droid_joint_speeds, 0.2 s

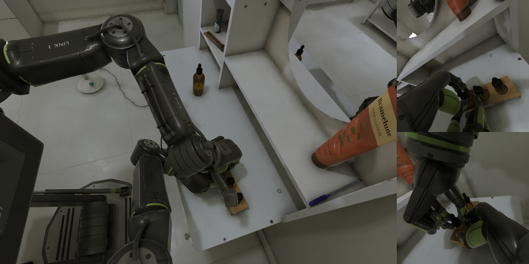R joints 86 -2 -117 91 -151 104 19, 551 17 39, 84 24 -48, 27 -96 0, 7, tips 15 33 123, 16 65 125, 7 45 62, -10 43 56, -22 41 51. L joints 96 10 -103 85 61 -87 104, 556 16 67, 0 1 -100, -91 -43 0, 11, tips 21 -33 124, 25 -59 126, 5 -59 124, -10 -41 57, -21 -40 52. Torso joints 279. Base. Camera 428 -161 594, 13 50 -86, 98 -19 4

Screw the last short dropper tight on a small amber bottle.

[0.00, 0.00, 0.00, 0.00, 0.00, 0.00, 0.00, 1.00, 0.000, 0.000, 0.000, 0.000, 0.000, 0.000, 0.000, 0.000, 0.000, 0.000, 0.000, 0.000, 0.000, 0.000, 0.000, 0.05, 0.15, -0.05, 0.17, -0.05, 0.32, -0.35, 1.00, -0.006, 0.001, -0.001, 0.000, 0.000, 0.000, 0.000, 0.000, 0.000, -0.005, -0.004, -0.004, 0.000, 0.000, 0.000, -0.001, 0.000, 0.000, 0.00]
